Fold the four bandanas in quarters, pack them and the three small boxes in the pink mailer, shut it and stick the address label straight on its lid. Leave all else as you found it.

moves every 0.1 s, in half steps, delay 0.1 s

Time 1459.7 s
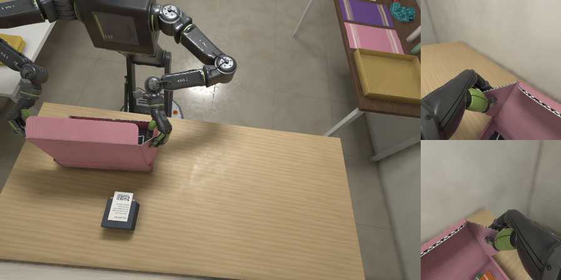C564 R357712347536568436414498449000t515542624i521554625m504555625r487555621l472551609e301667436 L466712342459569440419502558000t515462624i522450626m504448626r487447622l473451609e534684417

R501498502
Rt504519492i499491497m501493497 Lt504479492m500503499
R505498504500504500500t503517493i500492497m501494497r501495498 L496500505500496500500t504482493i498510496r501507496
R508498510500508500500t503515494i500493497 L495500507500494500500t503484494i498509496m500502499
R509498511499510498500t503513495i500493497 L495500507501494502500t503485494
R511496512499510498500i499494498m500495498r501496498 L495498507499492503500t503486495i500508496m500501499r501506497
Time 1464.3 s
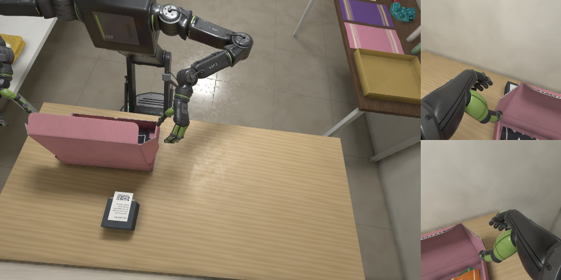C564 R345701359559565452446488417066t515507625i521588626m504588625r488588621l473590609e288672467 L479701350436565460457511589066t515494624i521412625m504413625r487412622l472410609e551678446

R482500487490470503500 L516500484488530500500
R486500487490472503500 L513498486488528500500
R490498490490472503500 L511498487490526499500
R492498490492474502500 L509498488492524498500
R494498490492476502500 L503498489493524499500
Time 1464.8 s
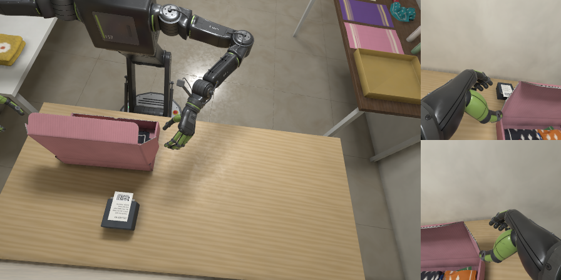C564 R341701355569563464470480407066t515507625i521588626m504588625r488588621l473590609e288672467 L482702346427563473481520596066t515494624i521412625m504413625r487412622l472410609e552678447

R497498490492478502500 L501498490493522499500
R498498488492474502500 L499500487490526499500
R501502486490470503500 L498500485490530499500
R505502484490468503500 L496502484490530499500
R506502483490468503500 L491502484488532500500
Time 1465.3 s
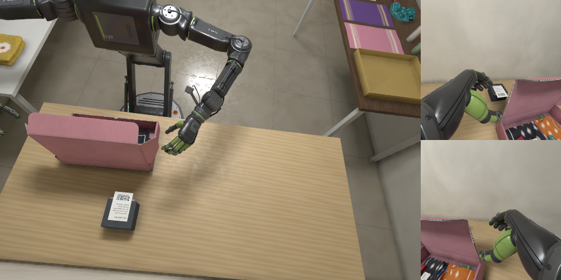C564 R341702351575562477494472404066t515507625i521588626m504588625r488588621l473590609e290676459 L481702342423562487506528596066t515494624i521412625m504413625r487412622l472410609e549682441

R510502481489468501500 L490502483488532500500
R512504480489468501500e522538449 L489504481488532500500
R512506480490470503500e526538444 L487504480488532500500
R512508480490470503500e531534441 L485506481490530499500
R516504480490470503500e537528436 L482504480489528497500
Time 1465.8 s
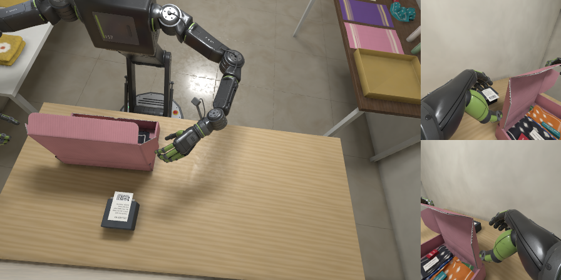C564 R344703345578562494523462410066t515507625i521588626m504588625r488588621l473590609e296685444 L478704337422562504534537586066t515494624i521412625m504413625r487412622l472410609e540690427

R519506480490472503500e542526436 L479504482490528499500
R527506478492474502500e548522434 L470504483490526499500
R536508478494478501500e550520438 L463508482492522498500
R538506481494484501500e543512449 L464504485495516498500
R528504489497488502500e536510462 L472504490496512500500
